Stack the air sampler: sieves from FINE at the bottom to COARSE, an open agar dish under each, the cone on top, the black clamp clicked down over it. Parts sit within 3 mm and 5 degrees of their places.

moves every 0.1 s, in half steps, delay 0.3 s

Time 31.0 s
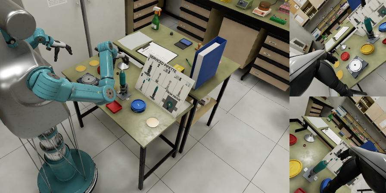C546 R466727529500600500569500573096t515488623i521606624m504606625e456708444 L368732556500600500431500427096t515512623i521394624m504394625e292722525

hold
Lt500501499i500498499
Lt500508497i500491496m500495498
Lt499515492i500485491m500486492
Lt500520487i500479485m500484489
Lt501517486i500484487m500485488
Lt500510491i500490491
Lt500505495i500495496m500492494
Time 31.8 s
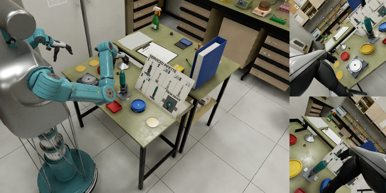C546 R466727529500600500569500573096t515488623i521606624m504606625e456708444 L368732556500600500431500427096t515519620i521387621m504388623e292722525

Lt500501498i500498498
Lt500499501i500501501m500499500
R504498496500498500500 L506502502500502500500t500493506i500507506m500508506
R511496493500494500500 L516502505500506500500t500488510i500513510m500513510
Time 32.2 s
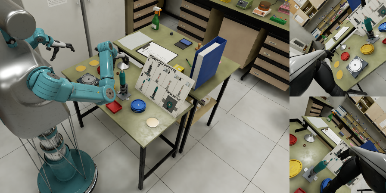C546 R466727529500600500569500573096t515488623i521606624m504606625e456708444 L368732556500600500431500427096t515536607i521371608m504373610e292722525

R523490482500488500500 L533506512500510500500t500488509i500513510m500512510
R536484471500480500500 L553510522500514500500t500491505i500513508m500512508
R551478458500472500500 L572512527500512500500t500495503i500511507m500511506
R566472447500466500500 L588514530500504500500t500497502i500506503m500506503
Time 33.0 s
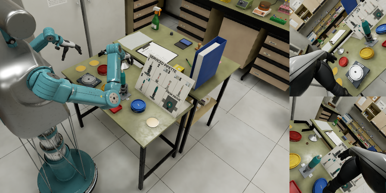C546 R478722519501600500551500586096t515488623i521606624m504606625e464705433 L384735562499600500425499434096t515521619i521390622m504391624e305723532

R515492485500494500500 L531478454t500496502i500496499m500501500
R504496494500498500500 L516484469500500498500t500501500i500492497m500498499
L509492485m500496499
L504498494
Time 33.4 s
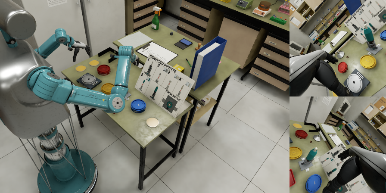C546 R489717511500600500536500593096t515488623i521606624m504606625e470701424 L401732556499600500430500428096t515513622i521401626m504395625e324724532

L500500498
hold
hold
B501498496
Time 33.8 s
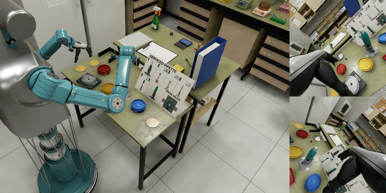C546 R489717510500600500535500594096t515488623i521606624m504606625e470701424 L404729552500600500430500428096t515514622i521397625m504393625e328724531

B505494485
B510488470
B514482455
B516477444
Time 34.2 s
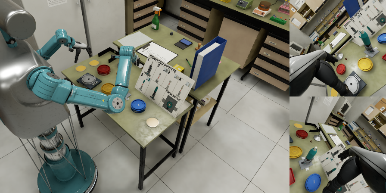C546 R490717509500600500535500593096t515488623i521606624m504606625e470701423 L404729551500600500430500428096t515514622i521397625m504393625e329724531

B518474437
B520473433
B520472431
B519473433
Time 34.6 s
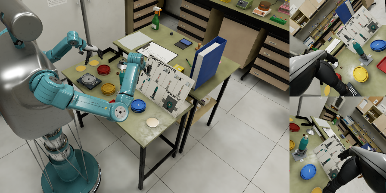C546 R506717491500600500547500588096t515488623i521606624m504606625e476701408 L427730544500600500421500438096t515514622i521397625m504393625e349724533

B518476440
B515480449
B511484461
B507490475
